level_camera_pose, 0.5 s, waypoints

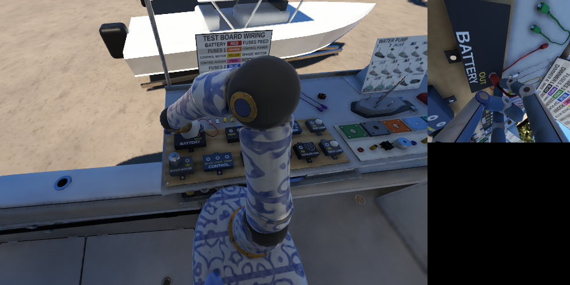R -79 564 462, 19 84 50, 32 -54 78, 16, tips 0 28 102, 9 5 148, -9 4 147. Base. Head -8 55. Camera 649, 0 82 58, 100 0 0
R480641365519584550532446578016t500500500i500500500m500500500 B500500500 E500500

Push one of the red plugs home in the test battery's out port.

R481643365519585549532447579031t500500499i511506499m490506499 E500499
